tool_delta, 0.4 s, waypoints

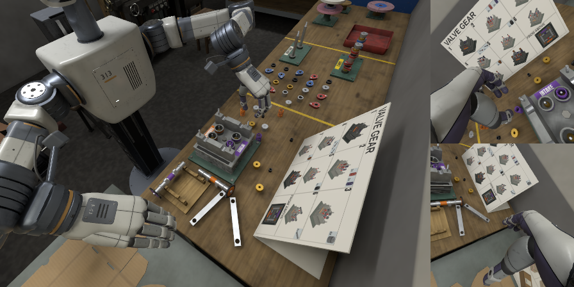R -170 405 112, 0 100 0, 100 0 6, 96, tips 15 -12 123, 21 106 124, 4 106 125, -13 107 122, -28 104 102. L 90 472 480, 0 100 0, -80 0 60, 31, tips 15 -24 125, 24 -70 125, 6 -70 125, -10 -40 66, -21 -39 60. Camera 657, -5 80 60, 100 6 0

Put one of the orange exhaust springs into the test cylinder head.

R500500500t500500500i500500500r500500500l500500500 L397483516500500500499t500500500i500500500m500500500r500500500l500500500
